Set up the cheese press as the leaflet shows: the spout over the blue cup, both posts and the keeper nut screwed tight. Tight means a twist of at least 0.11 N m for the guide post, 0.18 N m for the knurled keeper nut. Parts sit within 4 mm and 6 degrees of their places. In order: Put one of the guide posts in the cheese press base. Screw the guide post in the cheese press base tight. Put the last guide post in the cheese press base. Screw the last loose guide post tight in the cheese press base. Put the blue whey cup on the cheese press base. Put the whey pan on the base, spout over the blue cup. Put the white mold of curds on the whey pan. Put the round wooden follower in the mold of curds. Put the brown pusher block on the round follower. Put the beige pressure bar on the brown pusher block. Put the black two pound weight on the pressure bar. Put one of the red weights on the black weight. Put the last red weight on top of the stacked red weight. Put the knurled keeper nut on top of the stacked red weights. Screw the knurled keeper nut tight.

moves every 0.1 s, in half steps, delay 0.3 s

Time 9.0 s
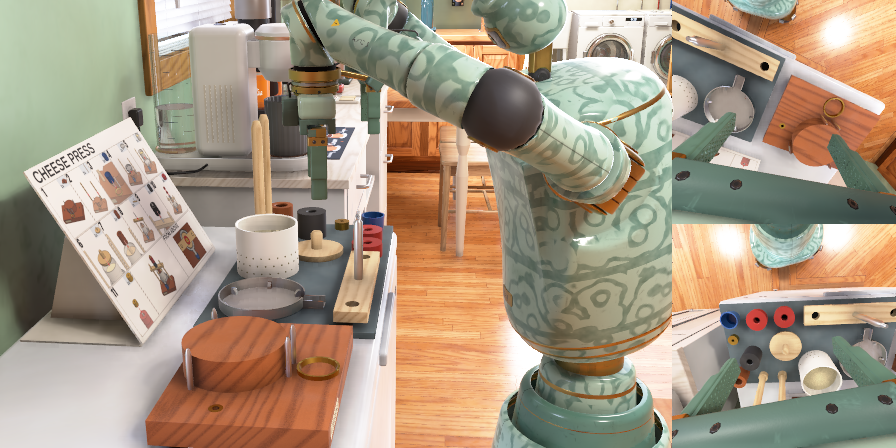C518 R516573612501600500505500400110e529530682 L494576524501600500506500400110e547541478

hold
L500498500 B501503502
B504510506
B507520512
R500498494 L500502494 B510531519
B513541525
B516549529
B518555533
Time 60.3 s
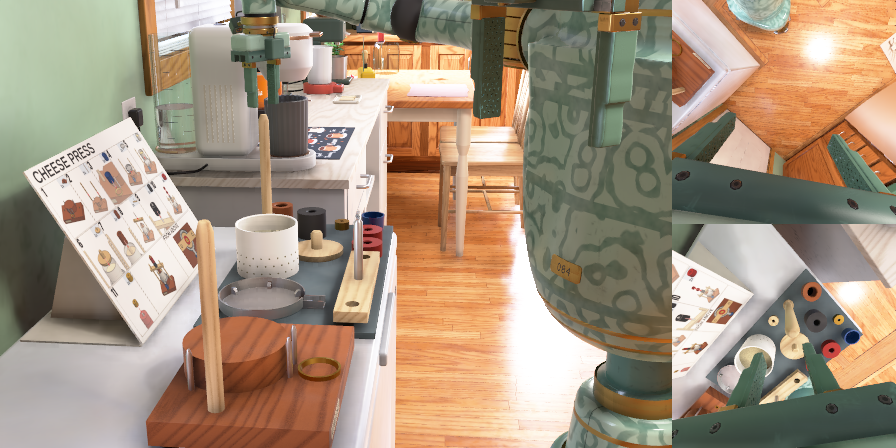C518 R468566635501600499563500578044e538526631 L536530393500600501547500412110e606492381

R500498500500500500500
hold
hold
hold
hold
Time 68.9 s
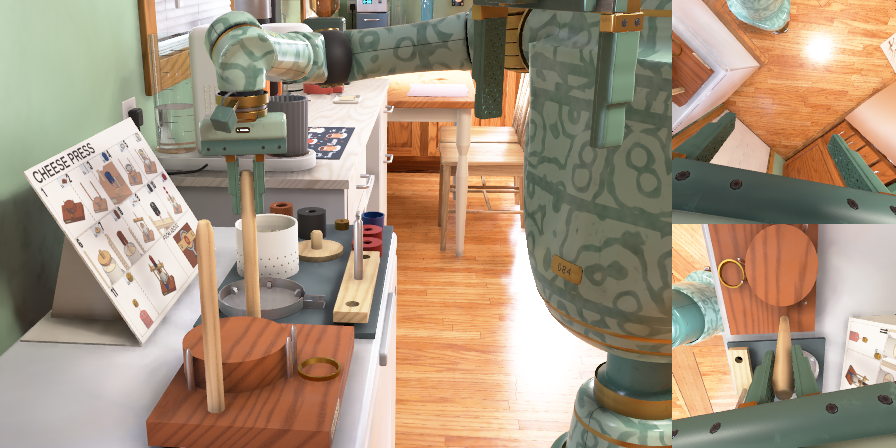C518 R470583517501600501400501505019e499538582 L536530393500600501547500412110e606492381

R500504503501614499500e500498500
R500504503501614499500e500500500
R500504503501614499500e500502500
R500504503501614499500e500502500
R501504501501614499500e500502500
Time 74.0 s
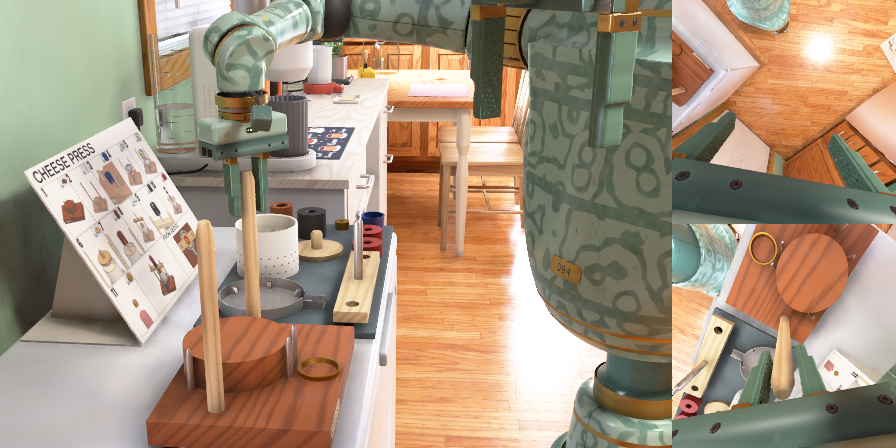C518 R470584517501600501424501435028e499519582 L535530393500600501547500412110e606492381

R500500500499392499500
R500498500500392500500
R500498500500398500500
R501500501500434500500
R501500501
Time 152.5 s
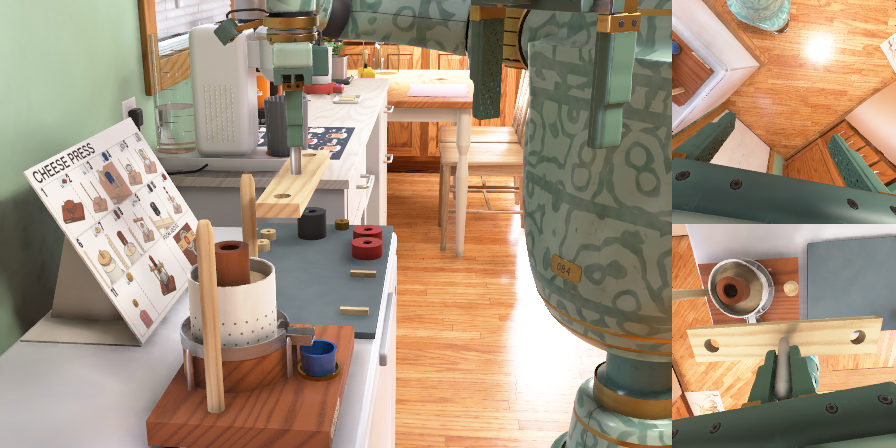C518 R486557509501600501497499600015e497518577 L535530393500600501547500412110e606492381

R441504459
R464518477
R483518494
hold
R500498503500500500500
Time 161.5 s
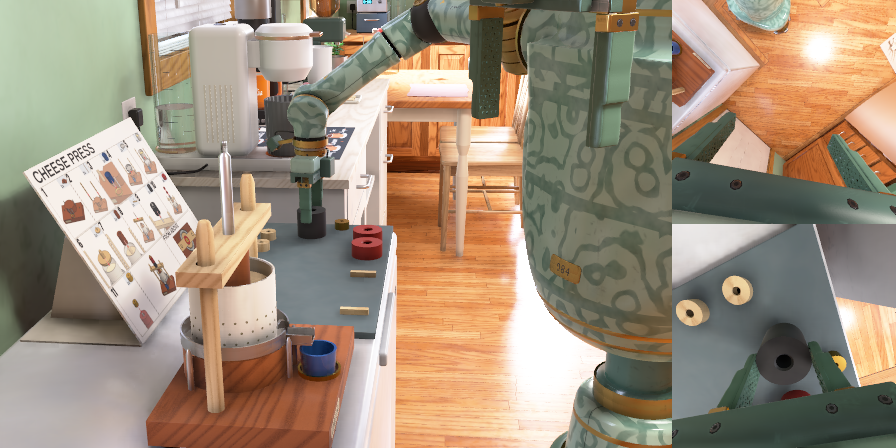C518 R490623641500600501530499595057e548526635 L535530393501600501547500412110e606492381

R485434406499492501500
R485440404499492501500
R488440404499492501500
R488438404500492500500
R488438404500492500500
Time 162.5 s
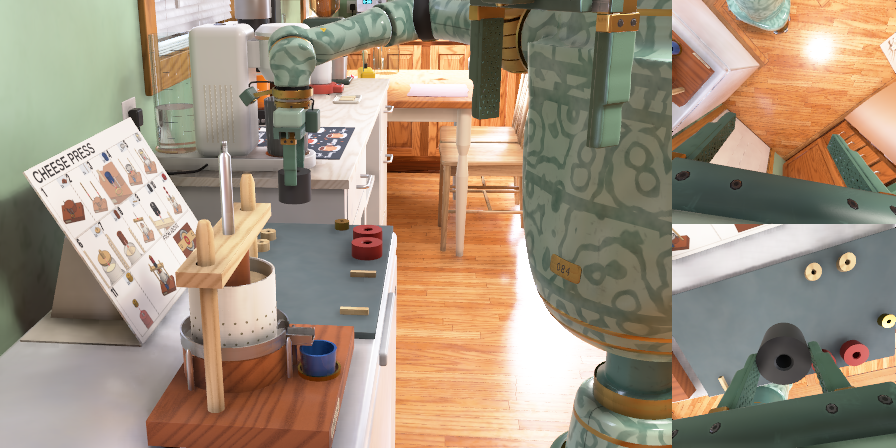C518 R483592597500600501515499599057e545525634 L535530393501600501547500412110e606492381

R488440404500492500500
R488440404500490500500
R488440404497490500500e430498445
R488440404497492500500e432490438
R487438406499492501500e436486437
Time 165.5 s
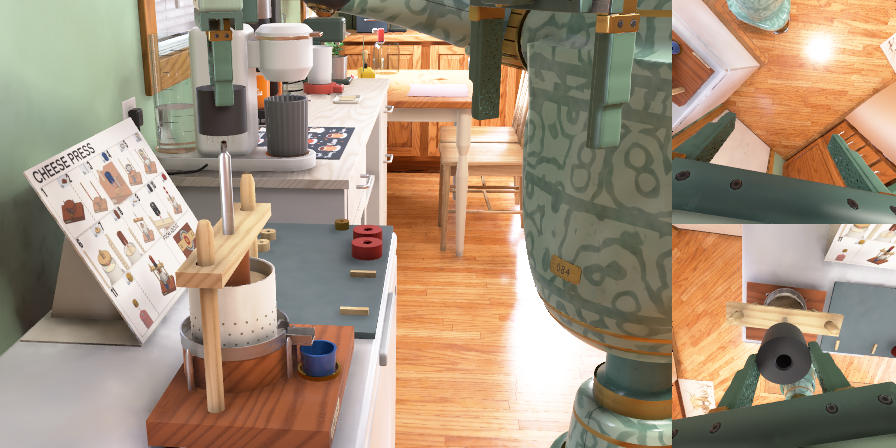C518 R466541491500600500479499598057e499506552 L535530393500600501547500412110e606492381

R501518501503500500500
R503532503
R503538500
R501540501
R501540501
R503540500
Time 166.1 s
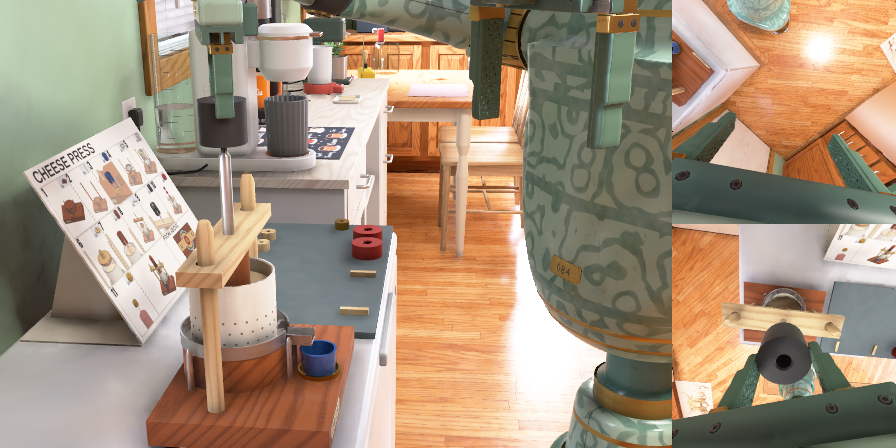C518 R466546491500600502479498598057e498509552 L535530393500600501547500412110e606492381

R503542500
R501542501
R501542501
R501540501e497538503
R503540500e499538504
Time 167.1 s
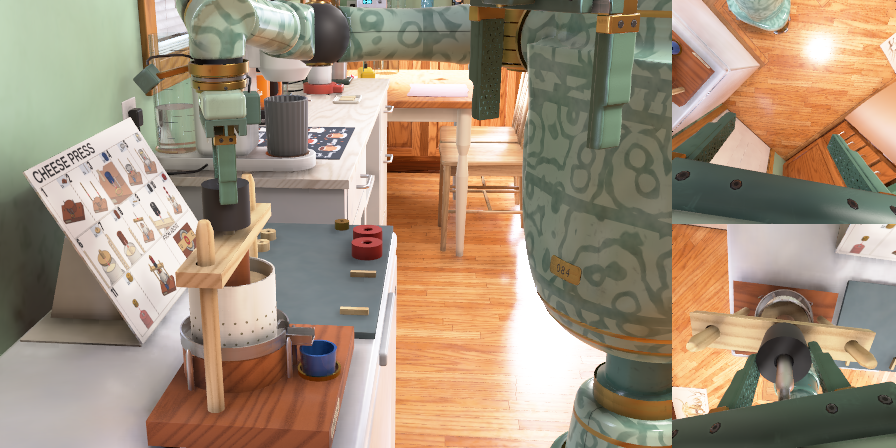C518 R466571491500600502479498598057e495527555 L535530393500600501547500412110e606492381

hold
hold
R501500501500500500517
hold
hold
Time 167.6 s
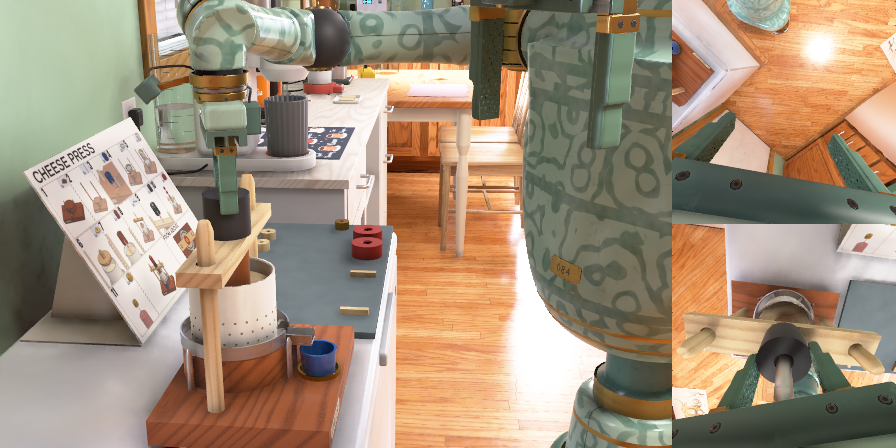C518 R466573491500600502479498598057e495528555 L535530393500600501547500412110e606492381

hold
R501496501
R506476506500498500500
R511454514500496500500
R526448541500494500500
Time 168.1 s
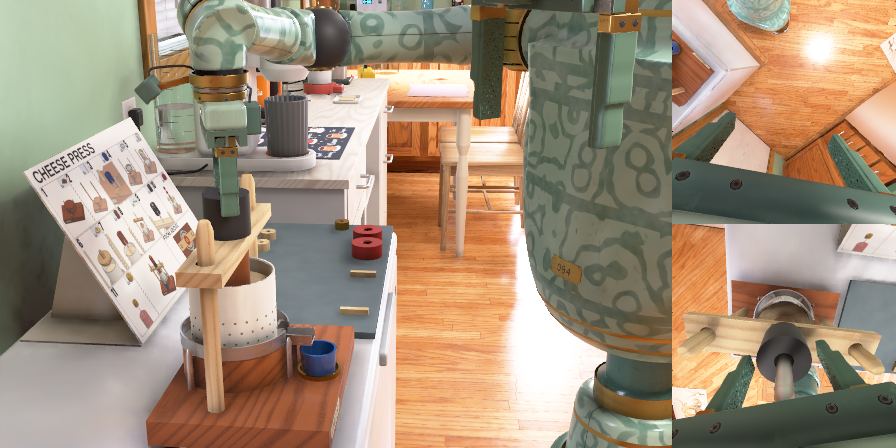C518 R466573491500600502479498598074e495528555 L535530393500600501547500412110e606492381

R544458571500492500500
R554480593500486500500
R556500599500484500500
R559516599501484499500
R559524599501486499500
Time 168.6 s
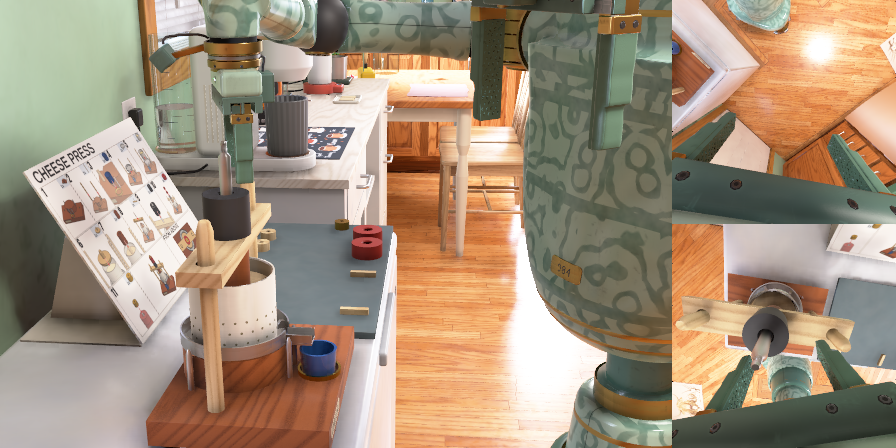C518 R471564499499600501475499597074e495523565 L535530392500600501547501412110e606492381

R556530599500488497500
R553534599500490497500
R552538600501490499500
R549540600501490499500
R545544598501490499500
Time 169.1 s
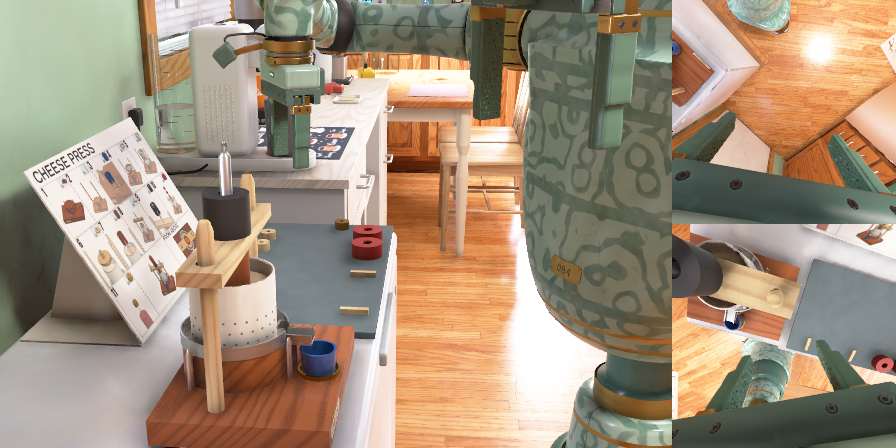C518 R486568524499600501462499593074e502527593 L535530393500600501547501412110e606492381

R542546598501490499500
R539548598501490499500
R536550598501488499500
R532554597501488499500
R529556597500490500500
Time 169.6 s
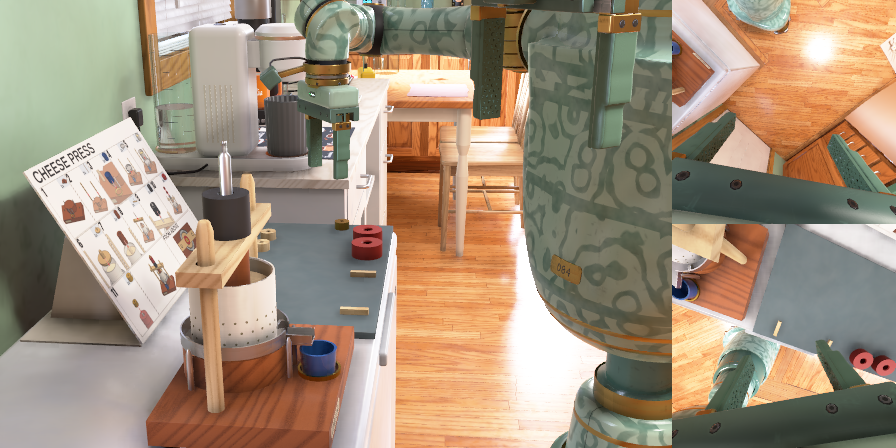C518 R499579550500600500454499589074e520530618 L535530393500600501547500412110e606492381

R527558597500490500500
R525558595500490500500
R524558594501490499500
R522560595503490500500
R522560595501490501500
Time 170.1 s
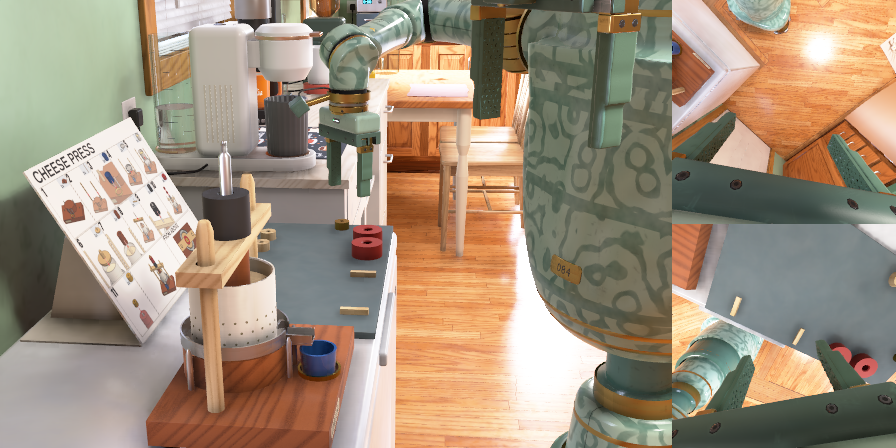C518 R507593575500600500445500584074e547525634 L535530393500600501547500412110e606492381

R524560594500490500500e552484508
R521562588500490500500
R517564578500488500500
R513556554
R508542528501496501500
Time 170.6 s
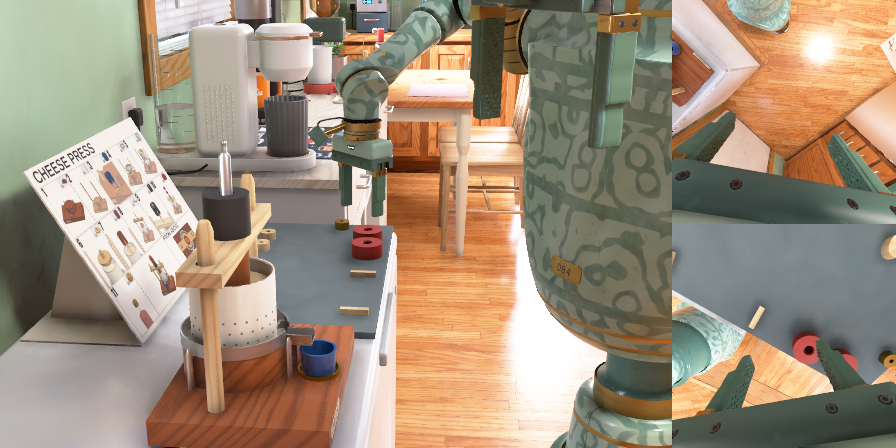C518 R514609600501600500438500578074e563518638 L535530393500600501547500412110e606492381

R503522511
hold
R500500500500500500500
hold
R500504497
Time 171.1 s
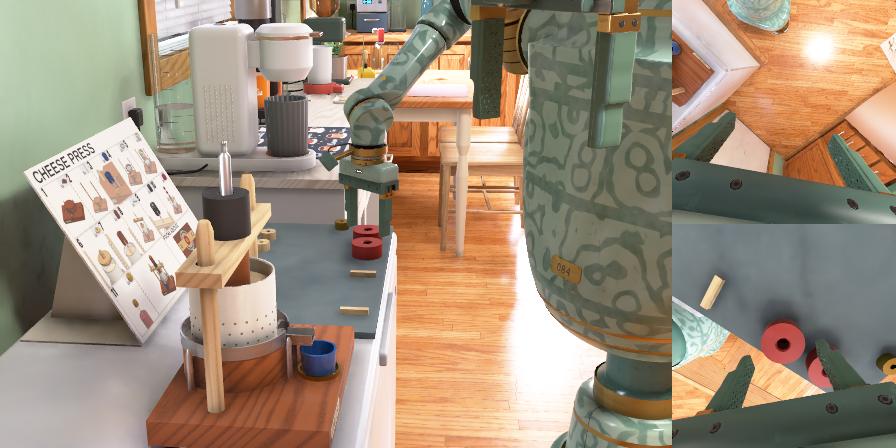C518 R517622612500600500433500574074e564519638 L535530393500600501547500412110e606492381

R497522494
R496544493499500499500
R497550494
R499544499
R500526500
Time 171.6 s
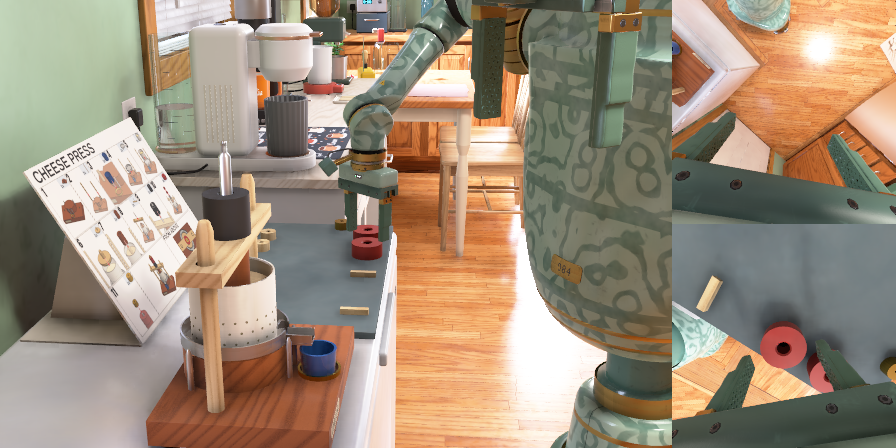C518 R516625612500600500433500574074e562520638 L536530393500600501547500412110e606492381

hold
hold
hold
hold
hold
hold
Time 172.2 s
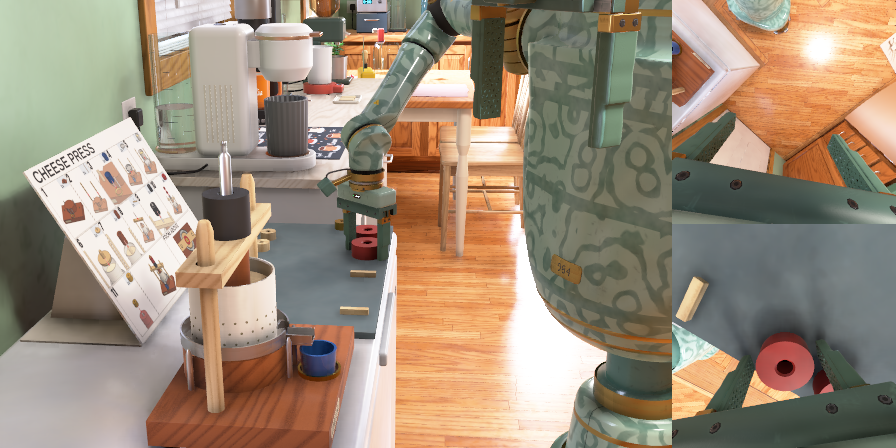C518 R516633611501600500433501574074e555524637 L535530393500600501547500412110e606492381

R499500499
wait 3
R501498499500500500460
R501498499500500500460
R500500500500500500460
R500500500500500500490
R500488497500500500490
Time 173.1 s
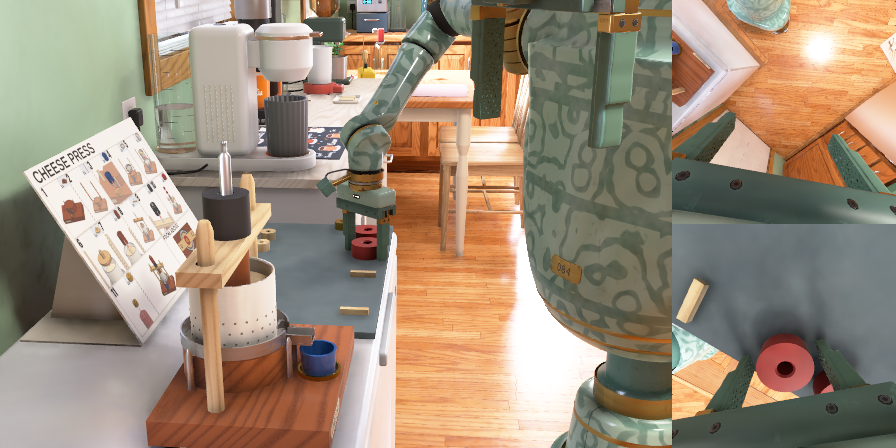C518 R516633611501600500433501574073e555524637 L535530393500600501547500412110e606492381

R497466491500500500490e521492505
R489444474500498500500e524492505
R480428447
R472426427500496500500
R466430416
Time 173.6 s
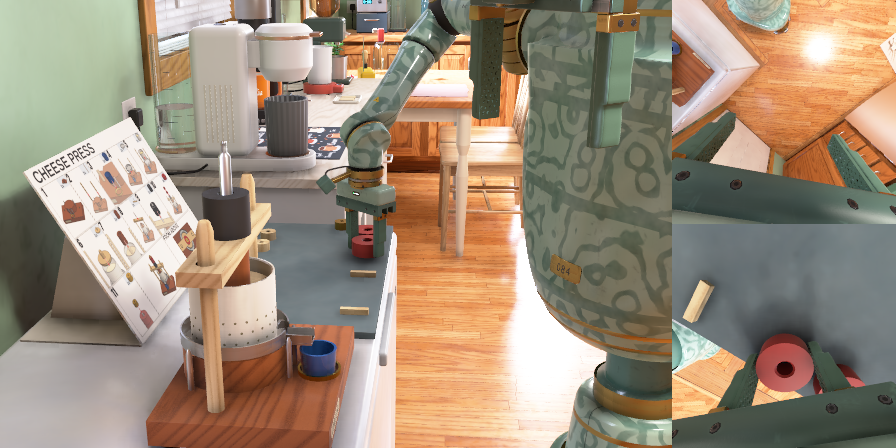C518 R516630610501600500433501574057e557523637 L535530393501600501547500412110e606492381

R466436413500496500500
R466436413
R466436413499496501500
R465434412
R466434413500498500500
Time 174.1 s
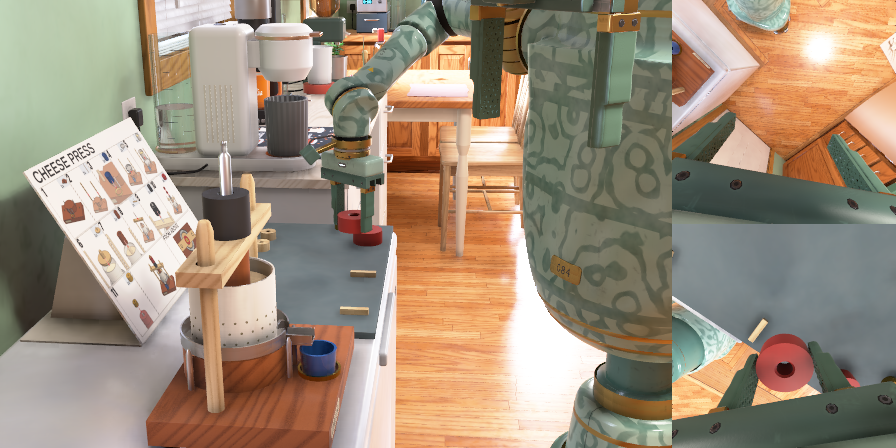C518 R508613592501600500431501572057e553524636 L535530393500600501547500412110e606492381

R466436413500496500500
R466436413
R466436413500496500500e419510448
R466434413e419500439
R466434413500496500500
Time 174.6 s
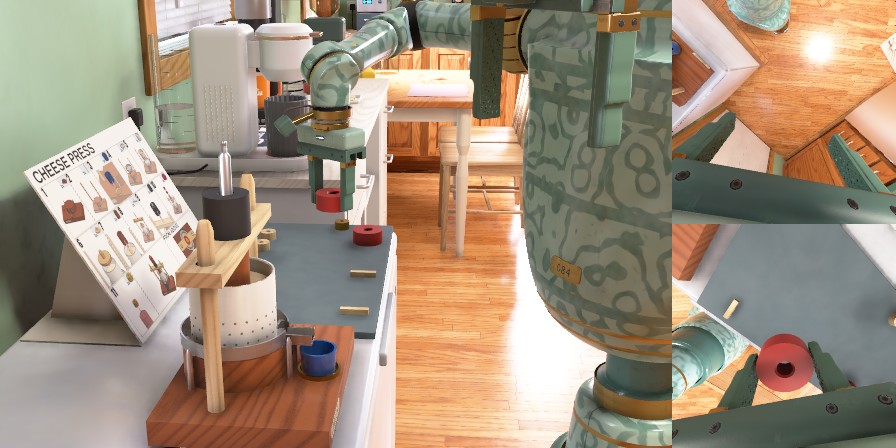C518 R499596570501600500429500570057e536529630 L535530393500600501547500412110e606492381

R468436412
R466436413499496501500
R468434415
R468434415499496501500
R468434415
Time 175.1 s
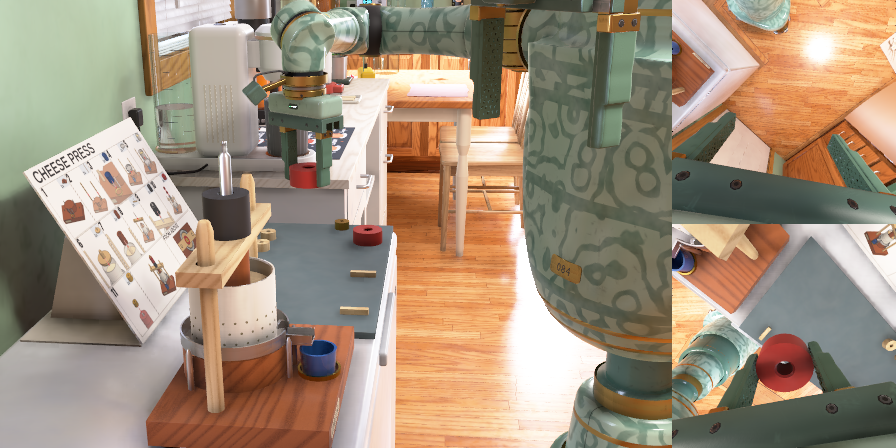C518 R489580547501600501426500568057e515530613 L535530393500600501547500412110e606492381

R468436415501496501500
R468434415
R469434413499496501500
R469436413499496501500
R466438413499494501500
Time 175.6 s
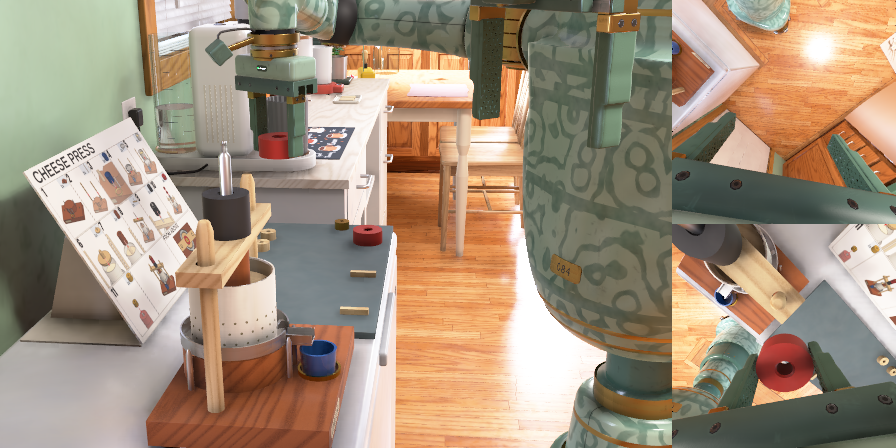C518 R480564524501600501424500566057e501522591 L535530393500600500547500412110e606492381

R466446413
R466460413499496501500
R472484427
R484510454
R493522481500498503500
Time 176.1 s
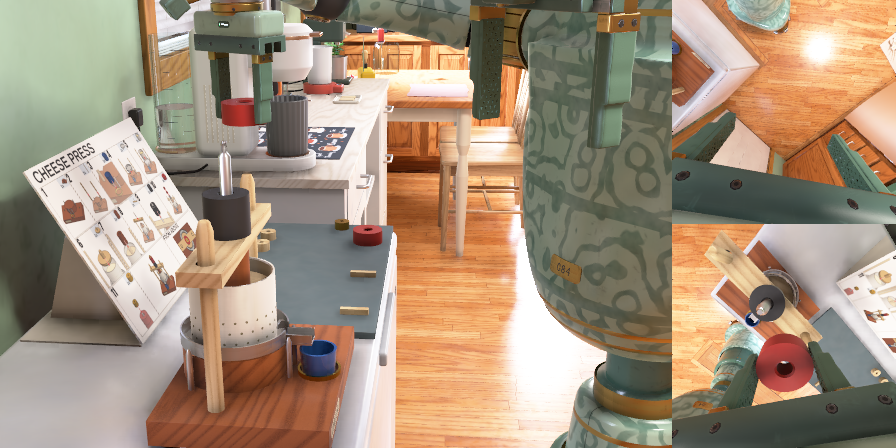C518 R470548501500600501422500563057e497510565 L535530393500600501547500412110e606492381

hold
R500500503500500500500
hold
hold
R500512500
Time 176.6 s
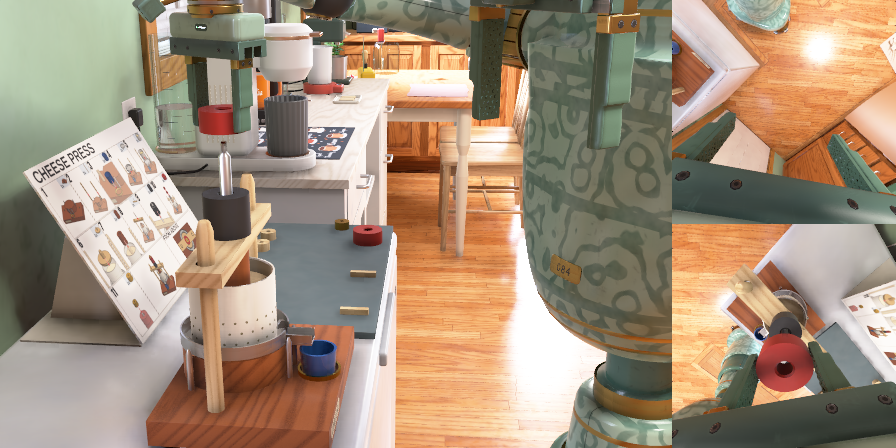C518 R466549490499600501421499561057e498509552 L535530393501600501547500412110e606492381

R500528500500500497500
R501542501
R501546501
R501550501
R500550500
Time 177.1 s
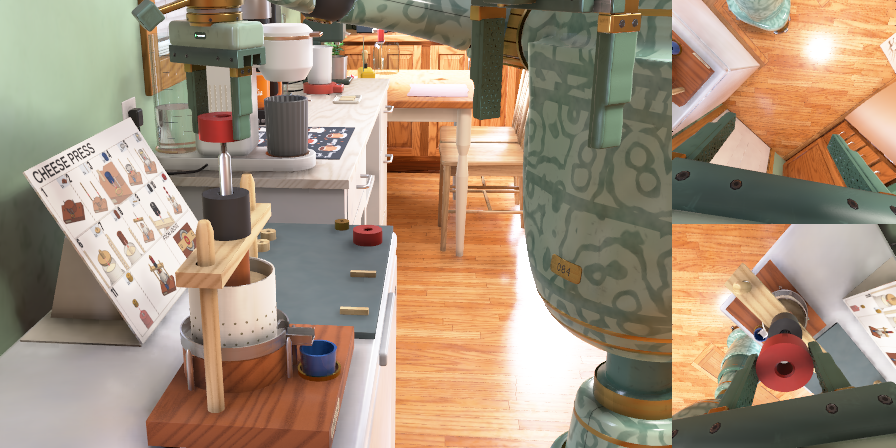C518 R466552490500600501421499561057e497511552 L535530393500600501547500412110e606492381

R500544500
R500536500
R501520501
hold
hold
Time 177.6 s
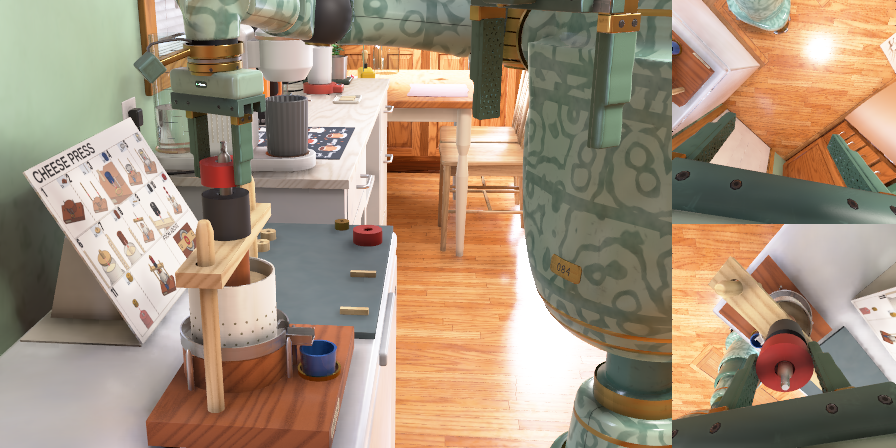C518 R466566490501600501421500561057e496520554 L535530393500600501547500412110e606492381

hold
R501502501500500500517
hold
hold
hold
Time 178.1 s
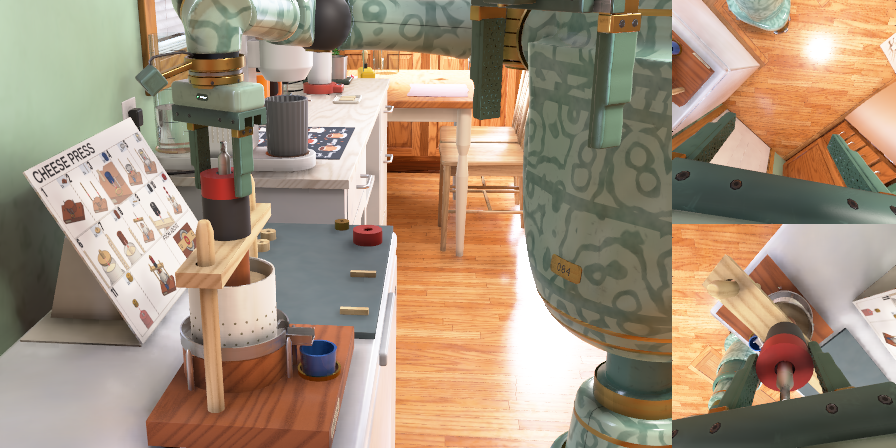C518 R466568490500600501421500561057e496521554 L535530393500600501547500412110e606492381

R503494500
R503476503500502500500
R505454511500504500500
R513444537500508500500
R524450565500510500500e502486571
R532474591500510500500
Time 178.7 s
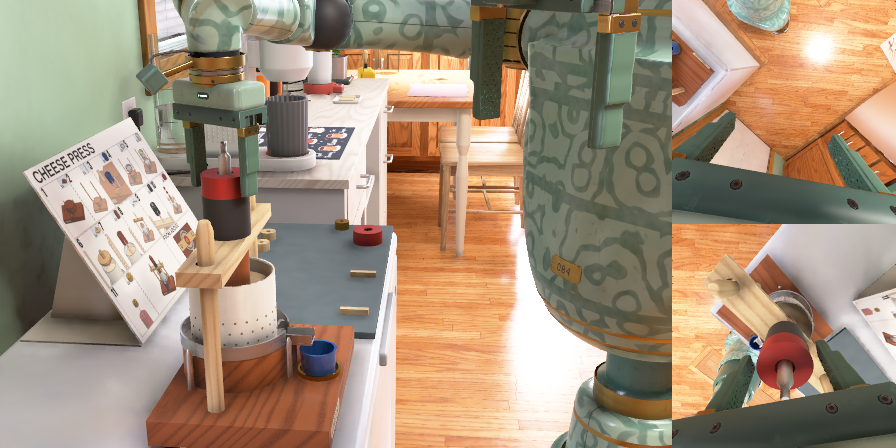C518 R466567490500600501421500562074e496520555 L535530393500600501547500412110e606492381

R535502602500512500500
R536522604501516499500
R536532601500522497500
R536540598500522497500
R536544598501520499500
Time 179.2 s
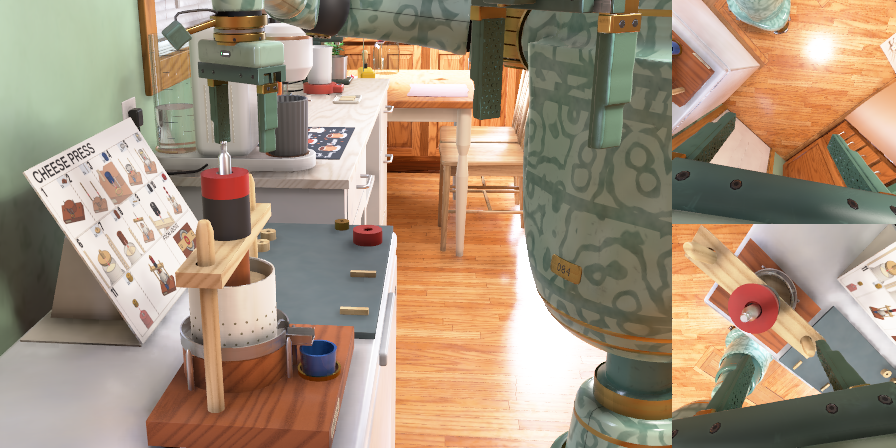C518 R472558507500600500427499568074e497518573 L535530393500600501547500412110e606492381

R535548597501516499500
R535550597501514499500
R537550595501512499500
R535550594500512500500
R535550594500512500500
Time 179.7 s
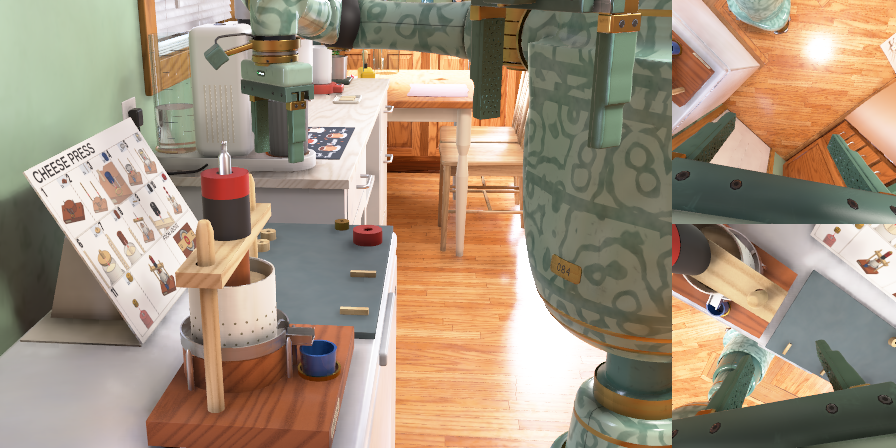C518 R481569533500600500440500580074e505526600 L535530393500600501547500412110e606492381

R534550595501512499500
R532550594501512499500
R534550593500512500500
R534550593500512500500
R535548594500510500500
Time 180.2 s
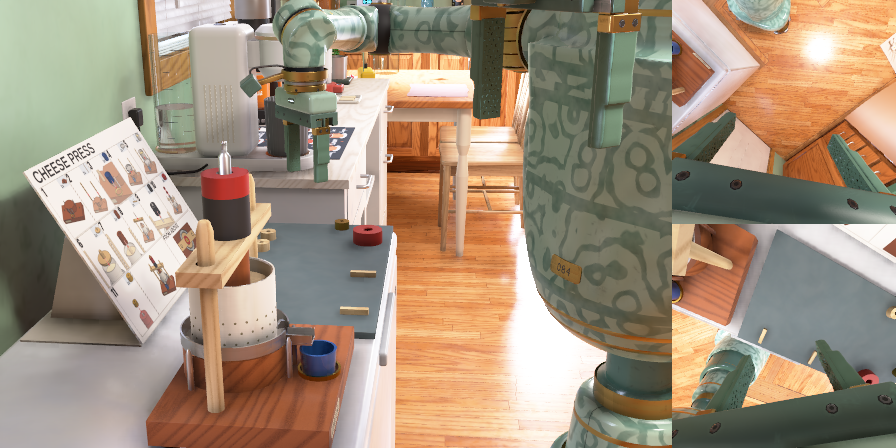C518 R491582558501600500449500586074e524530622 L535530393500600501547500412110e606492381

R534548593500510500500
R534548593500512500500
R532550594503512500500
R535550594501512499500e569482517
R534548593500512500500e565488512
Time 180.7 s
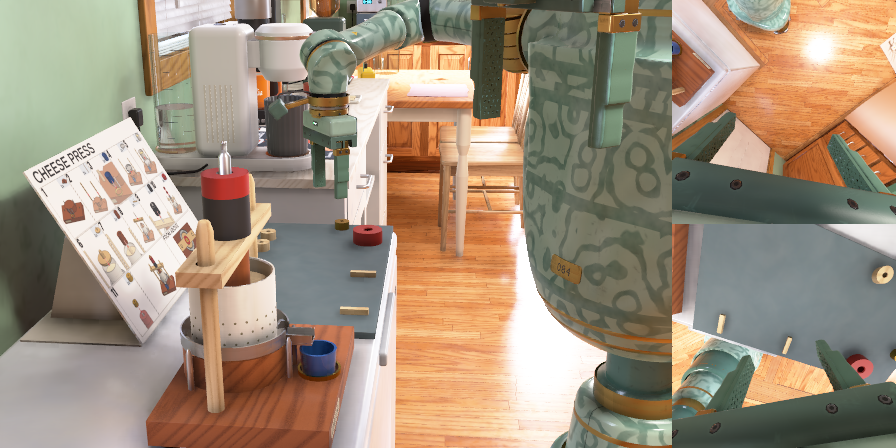C518 R500595582501600499458501591074e547525635 L535530393500600501547500412110e606492381

R534548593500512500500
R535550594500510500500
R534548593501510501500
R531546590501512501500
R530542583500510500500
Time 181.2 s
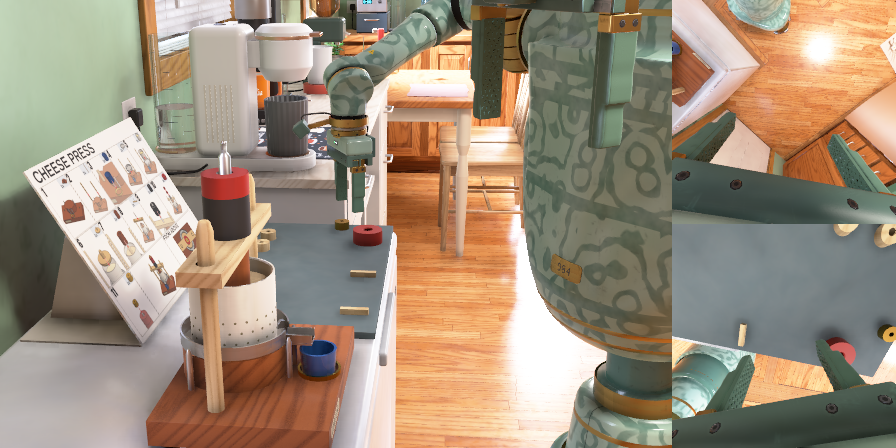C518 R509609606501600499469501595074e564520638 L536530393500600501547500412110e606492381

R523532564500508500500e518508502
R516522546501506501500
R508512523
hold
hold
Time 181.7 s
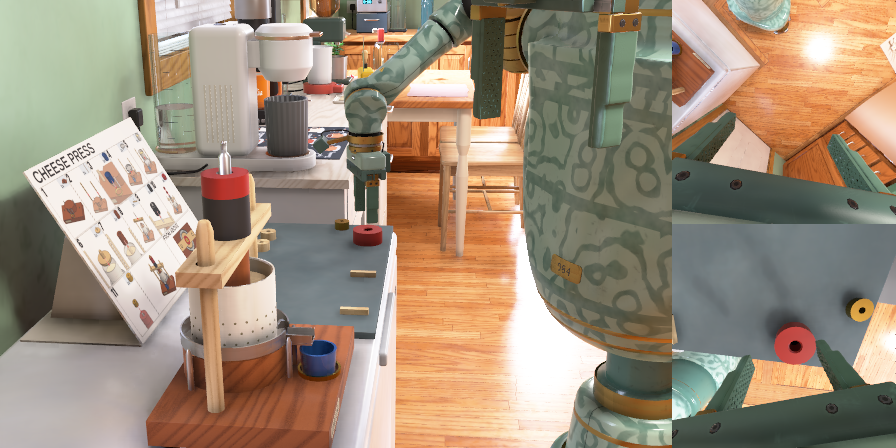C518 R517620628501600499478501597074e571519639 L535530393500600501547500412110e606492381

hold
hold
R499524499
R496546496
R497552497
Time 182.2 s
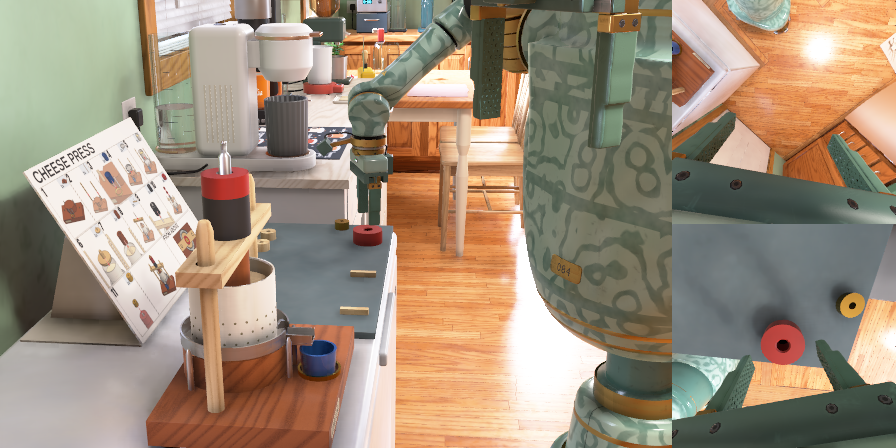C518 R518622631500600500479500598074e572520639 L535530393500600501547500412110e606492381

R499544499
R501526499
hold
hold
hold
